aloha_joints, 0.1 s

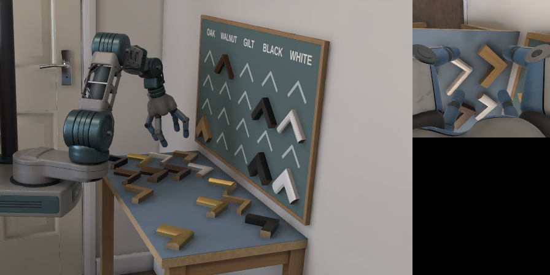R joints 19 -92 29 87 24 49 77, 456 374 87, 31 12 -94, 87 -43 24, 98, tips 0 -59 158, 59 0 158, 0 59 158, -59 0 158. Torso joints 460. Base. Camera 406 -1628 641, 9 96 -27, 100 -7 5
[0.339, -1.603, 0.507, 1.515, 0.413, 0.857, 1.344, 0.61, 0.000, -0.059, 0.158, 0.059, 0.000, 0.158, 0.000, 0.059, 0.158, -0.059, 0.000, 0.158, 0.460, 0.000, 0.000, 0.000]

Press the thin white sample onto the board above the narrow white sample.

[0.315, -1.495, 0.562, 1.438, 0.222, 1.005, 1.411, 0.61, 0.000, -0.059, 0.157, 0.059, 0.000, 0.158, 0.000, 0.059, 0.157, -0.059, 0.000, 0.158, 0.460, 0.000, 0.000, 0.000]
